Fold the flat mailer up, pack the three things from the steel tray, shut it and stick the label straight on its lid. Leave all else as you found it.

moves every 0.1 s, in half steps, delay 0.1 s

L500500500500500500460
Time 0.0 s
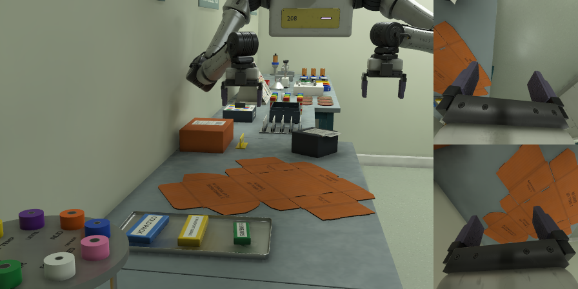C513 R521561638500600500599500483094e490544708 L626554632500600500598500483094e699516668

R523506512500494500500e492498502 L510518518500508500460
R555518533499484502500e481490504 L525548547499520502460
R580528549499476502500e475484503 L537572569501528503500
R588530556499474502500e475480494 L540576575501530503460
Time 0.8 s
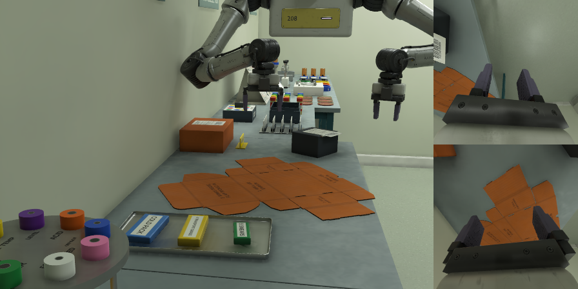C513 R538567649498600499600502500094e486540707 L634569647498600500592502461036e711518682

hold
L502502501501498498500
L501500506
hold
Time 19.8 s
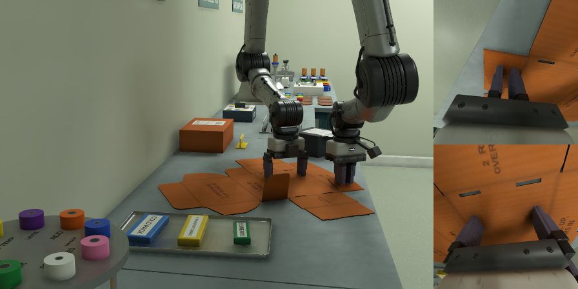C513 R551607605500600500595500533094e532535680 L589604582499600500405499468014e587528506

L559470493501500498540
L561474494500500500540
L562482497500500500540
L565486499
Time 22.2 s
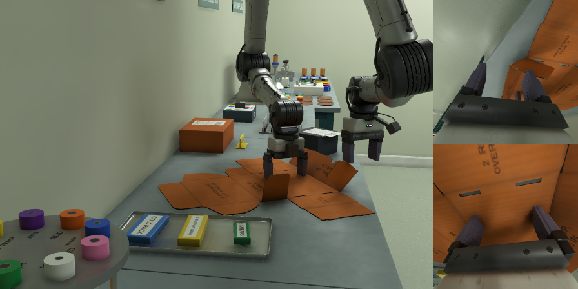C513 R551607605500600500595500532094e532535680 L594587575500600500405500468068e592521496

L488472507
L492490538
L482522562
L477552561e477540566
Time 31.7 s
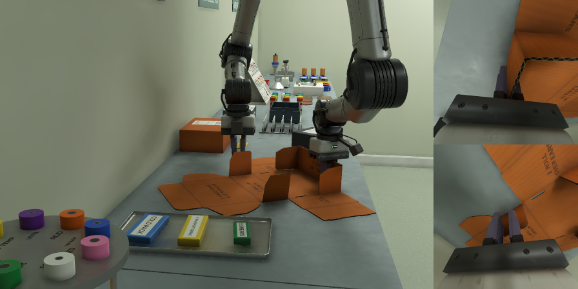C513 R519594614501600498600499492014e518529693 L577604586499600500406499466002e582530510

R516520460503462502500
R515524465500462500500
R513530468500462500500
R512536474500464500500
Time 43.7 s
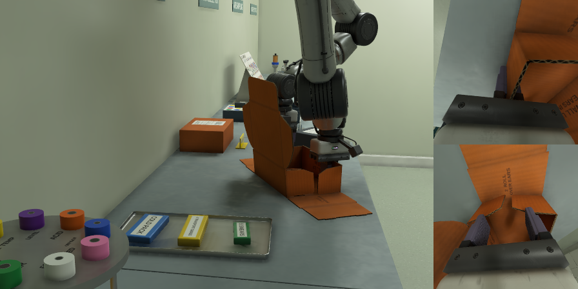C513 R547590619495600499595505530069e611504656 L578604586500600500404500472002e556535511

hold
hold
R507518497
L500498500503498499500
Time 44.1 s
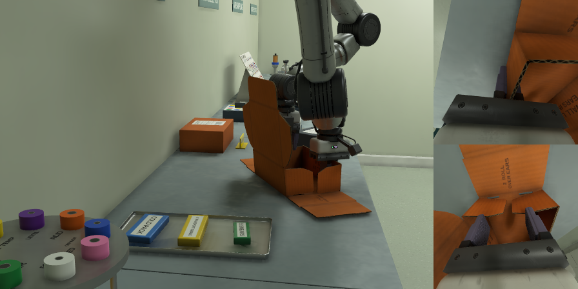C513 R548590616495600499595505530069e611504654 L578604587500600499404500472008e556535511

L501502498
hold
hold
L501494498
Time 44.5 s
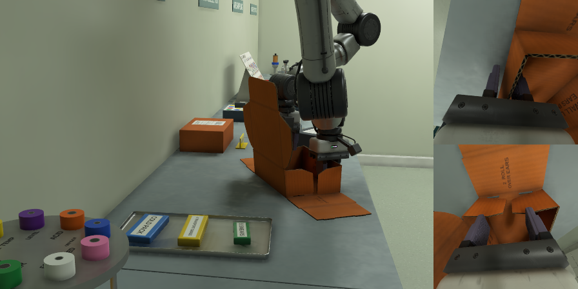C513 R548590616495600499595505530069e611504654 L578604587500600500404500471024e556535511

L502458497
L504424490500498500476e499504476
L505416474500494500500
L506430454497488501500
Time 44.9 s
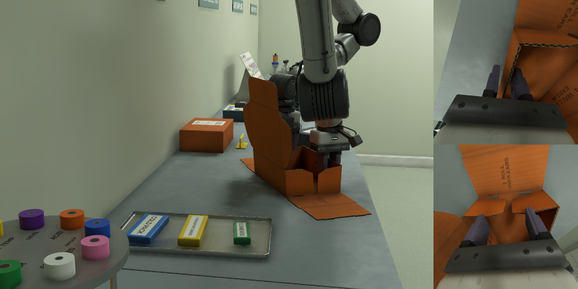C513 R548590616495600499595505530069e611504654 L578593586500600501405500470024e556536506

L509450430496480500500
L511470412496472500500
L509486397496466500500
L511496391496464502500e515486398
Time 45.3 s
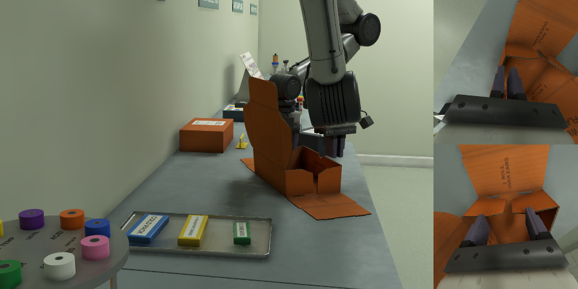C513 R548590616495600499595505529069e611504654 L579584571501600499411500455000e561535489

L507506388496466502500
L503514391496468500500
L501522391496468500500
L499528395496468500500
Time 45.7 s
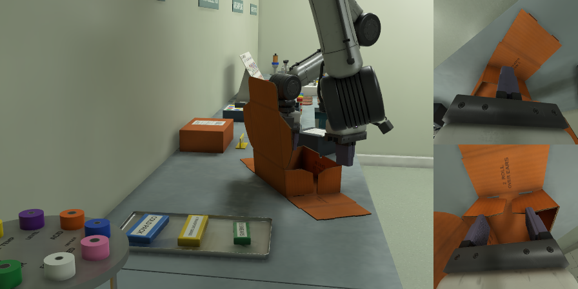C513 R548590616495600499595505529069e611504654 L580585548501600496424498435000e563530468

L497532396497468501500e497466415
L498536404497470501500e492466426
L498544421497476501500e494474446
L499552442497484501500e495484471
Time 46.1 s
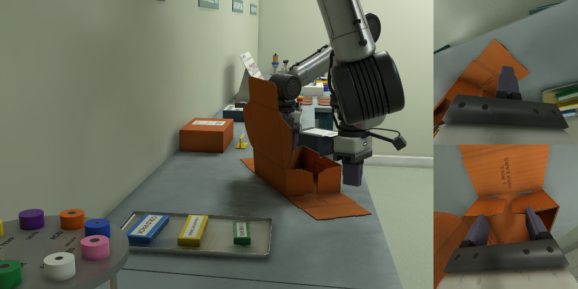C513 R548590616495600499595505529069e611504654 L580592528502600494440496420000e562523453

L497564467497490501500e493500496
L498566485
L500544496
hold
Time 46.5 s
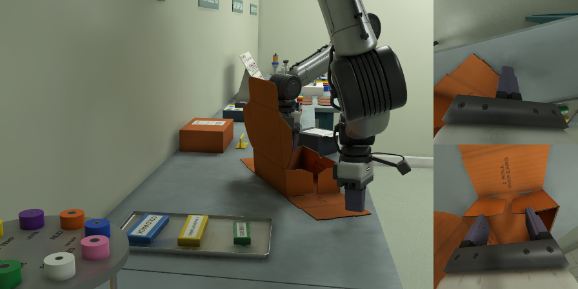C513 R548590616495600499595505529069e611504654 L579605522502600493446495416000e561524453

hold
hold
hold
R507520500 L497506498500502500500
R507522500 L492512497500504500500
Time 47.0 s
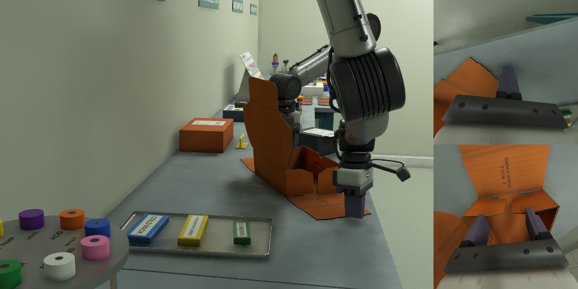C513 R548590616495600499595505529069e611504654 L579606522502600493445495416000e561524453

L493514500
L498510503
L498506511
L495502518
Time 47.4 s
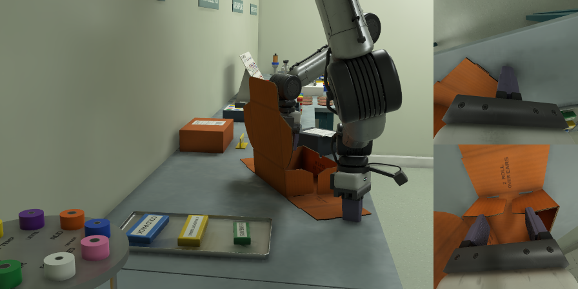C513 R548590616495600499595505529069e611504654 L578608522502600493444495417000e560524455

L495488523504500500500
L496474517507500500500
L494462520517500504500
L492460523526500507540
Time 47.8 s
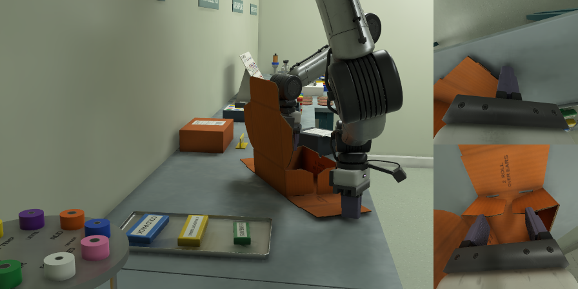C513 R548590615495600499595505529069e611504654 L578605523502600495444497417000e561524453

L492462528532500509540e492484471
L491464532532496509540e493486474
L489464540526484505540
L488468545517470499540
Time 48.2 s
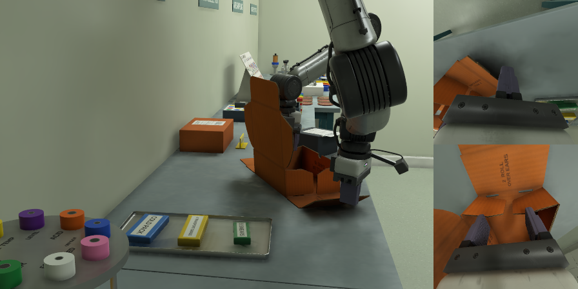C513 R549590615495600499595505529069e611504654 L576597528496599514446510417008e560520448

L486476544512462496534
L488484545509460494500
L490492541504460493500
L490494538503460492500e524508530
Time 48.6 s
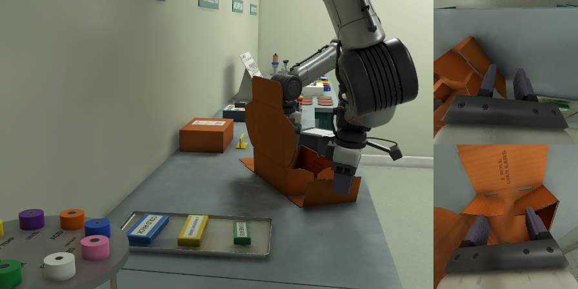C513 R549590615496600499595504529069e611504654 L574592536494598520470518406044e566521451

L489498536501460491500e521510530
L486498536503460492500e523508531
R502520501 L488500537503460492500e528508534
L487500539503460492500e528508537
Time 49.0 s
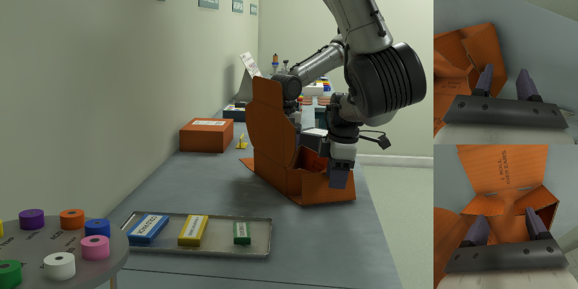C513 R549590615496600499595504529069e611504654 L572591544495598520498520402046e571522457

L484498547503460492500e527510543
L485496545500464493468
L494502517490478494500
L506510480478492493500
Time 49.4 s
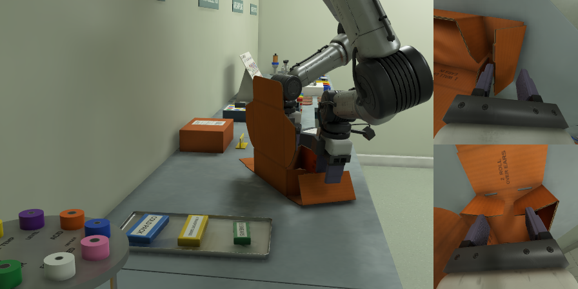C513 R549590615496600499595504529069e611504654 L569591553495598519526520405046e576524466

L513514458472498492500
L511514460474500493500
L506508475484500495500
L502502489
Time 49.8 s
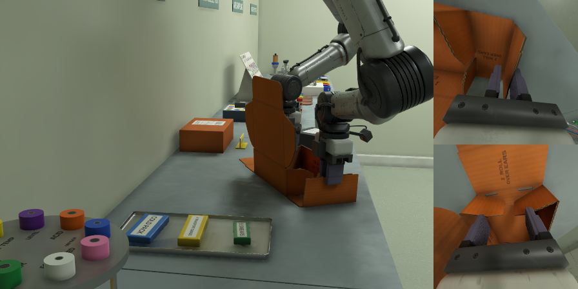C513 R549590615496600499595504529069e611504654 L571594545500600501528501404014e578524467

hold
L501500498500500500486
hold
hold
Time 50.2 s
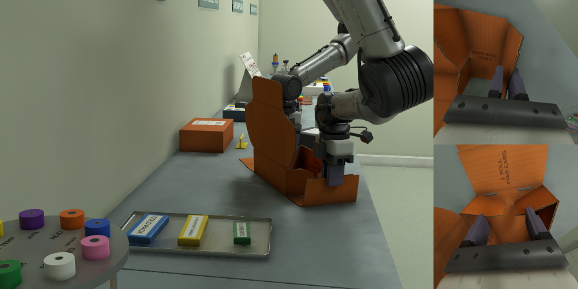C513 R549590615496600499595504529069e611504654 L571594545500600500528500404014e578524467

hold
hold
hold
L503502492497502501500
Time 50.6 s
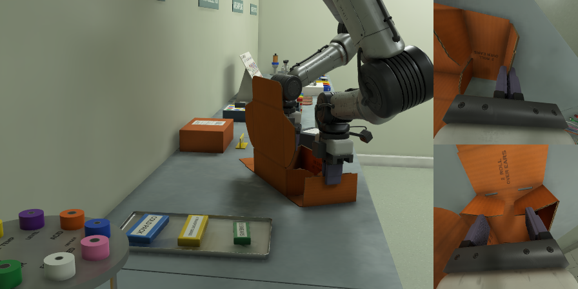C513 R549590615496600499595504529069e611504654 L571594546500600502529502404002e578524467

hold
hold
L502482504
L502460515496500500500e506502513
L499448523
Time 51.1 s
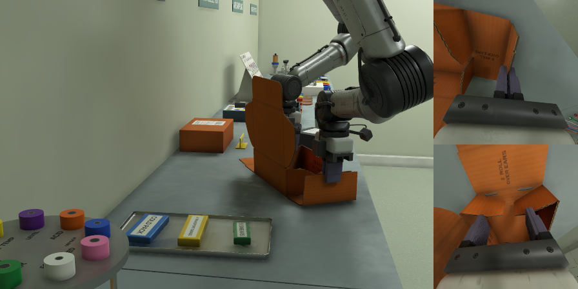C513 R549590616496600499595504530070e611504654 L571590547500600500529500404002e579524468

L497446527
L493448533
L490454541
L487462546
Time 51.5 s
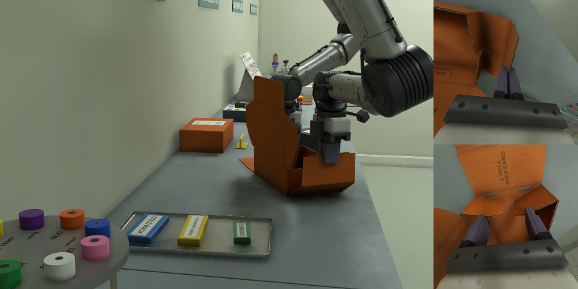C513 R549590616496600499595504530069e611504654 L570580553501600499529499404002e581524473

L485468552
L485476557e492516550
L485486557504502500512
L491494537
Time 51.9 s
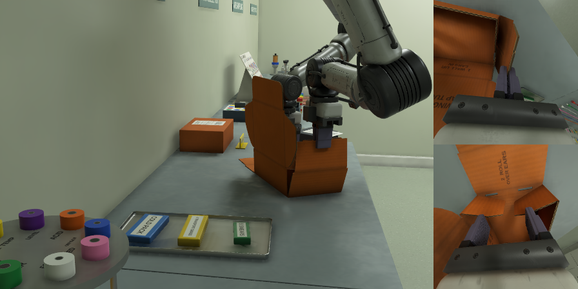C513 R549590616495600499595505530069e611504654 L567574563501600499529499404002e581527483

hold
hold
hold
hold
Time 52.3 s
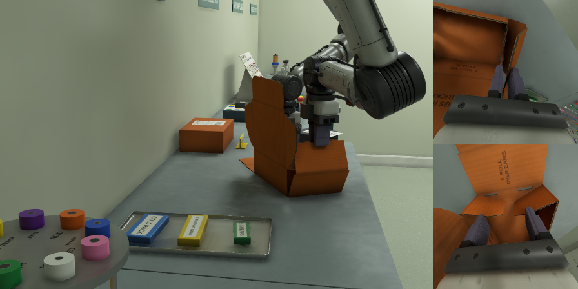C513 R549590616496600499595505529069e611504654 L566574565501600500529500404014e580527485

L502498494
L514488464
L526478429502500501500
L533484407505500503500e509468397
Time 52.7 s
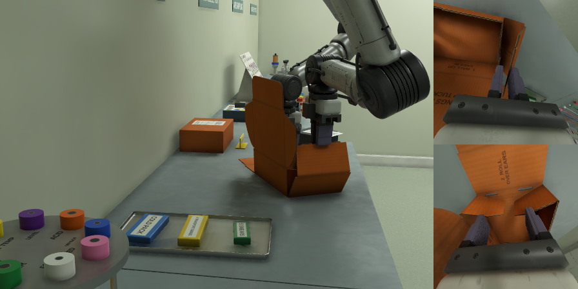C513 R549590616496600499595505529069e611504654 L570571556500600501529501404014e582525477

L530498408510500504540e497464389
L524518418512500503540e489464398
L519536434516500505540e483466415
L513558458520500506540e475478439
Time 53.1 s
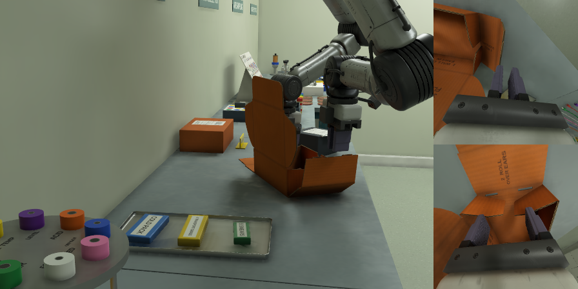C513 R549590616495600499595505529069e611504654 L574575542497600509528510405015e580518456

L506570480522500507540e473492464
L496568510518500505535
L490554531512500503500
L485528550502500501500
